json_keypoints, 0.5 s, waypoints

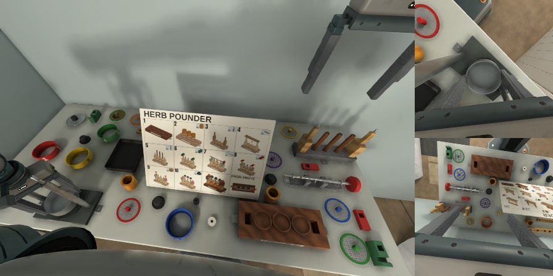R 469 -229 404, 0 0 -100, 0 100 0, 128. L 236 522 56, 0 0 -100, -80 60 0, 89. Base. Head 8 52. Camera 127 12 623, 61 9 -79, 14 -99 0
{"right": {"points": [468.9, -229.3, 523.9, 468.6, -303.5, 404.0, 468.7, -155.5, 403.8]}, "left": {"points": [235.9, 521.5, 176.2, 192.5, 554.4, 56.2, 279.0, 488.7, 56.1]}, "base": [0.0, 0.0, 0.000], "head": [0.141, 0.908]}

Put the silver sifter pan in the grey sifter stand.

{"right": {"points": [468.9, -229.1, 523.9, 468.8, -303.3, 404.1, 468.8, -155.3, 403.8]}, "left": {"points": [235.3, 521.6, 157.9, 193.9, 553.1, 37.9, 276.8, 490.2, 37.9]}}
